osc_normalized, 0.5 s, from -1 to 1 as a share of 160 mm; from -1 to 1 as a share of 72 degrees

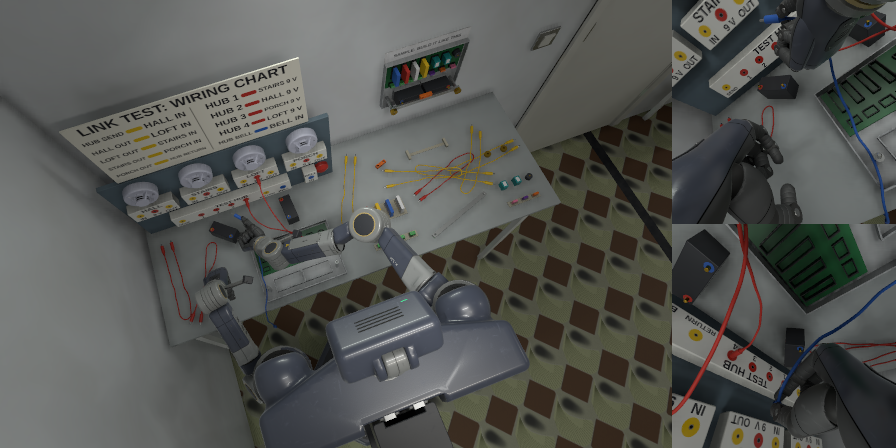R 610 231 187, 96 29 -3, -10 25 -96, 0, tips 15 37 124, 16 54 126, 7 45 63, -10 42 57, -22 41 52. L 425 341 139, -18 -2 -98, -98 -5 18, 14, tips 17 -26 107, 17 -67 108, 6 -43 74, -10 -40 66, -21 -39 59. Base. Camera 21 84 1474, 34 -10 -93, -34 -94 -3

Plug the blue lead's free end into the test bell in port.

[0.001, -0.025, 0.004, 0.003, 0.000, 0.000, 0.99, 0.000, 0.000, 0.000, 0.000, 0.000, 0.000, 0.000, 0.000, 0.000, 0.000, 0.000, 0.000, 0.000, 0.000, 0.000, 0.001, -0.023, 0.008, 0.003, 0.000, 0.000, 0.71, 0.000, 0.000, 0.000, 0.000, 0.000, 0.000, 0.000, 0.000, 0.000, 0.000, 0.000, 0.000, 0.000, 0.000, 0.000, -0.004, 0.209, 0.035]
